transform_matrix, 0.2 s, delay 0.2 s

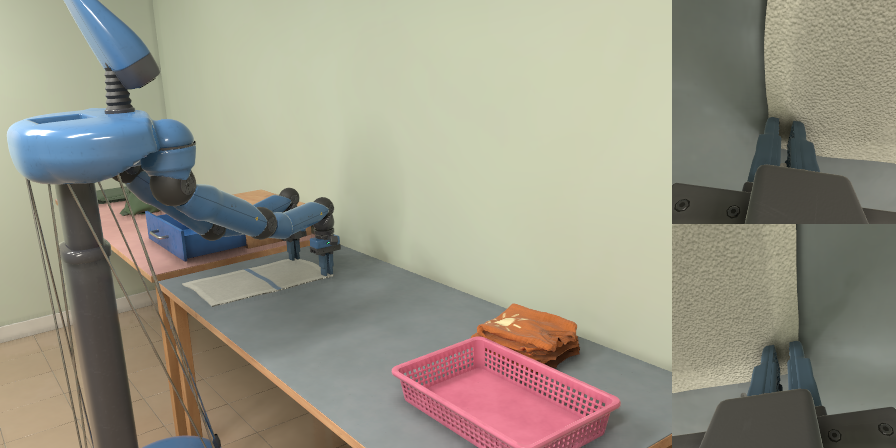R 660 35 16, 0 0 -100, 100 0 0, 12. L 659 266 15, 1 0 -100, -100 -1 -1, 11. Base. Camera -452 -1856 759, 51 82 -25, 84 -54 -6
right matrix: 0.000 1.000 -0.001 0.660 1.000 0.000 -0.001 0.035 -0.001 -0.001 -1.000 0.016; gripper: 0.012
left matrix: 0.006 -1.000 0.006 0.659 -1.000 -0.006 -0.002 0.266 0.002 -0.006 -1.000 0.015; gripper: 0.011
base: 0.000 0.000 0.000

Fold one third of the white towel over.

right matrix: -0.007 1.000 -0.005 0.654 1.000 0.007 0.001 0.035 0.001 -0.005 -1.000 0.010; gripper: 0.000
left matrix: 0.006 -1.000 0.007 0.654 -1.000 -0.006 -0.003 0.266 0.003 -0.007 -1.000 0.010; gripper: 0.005
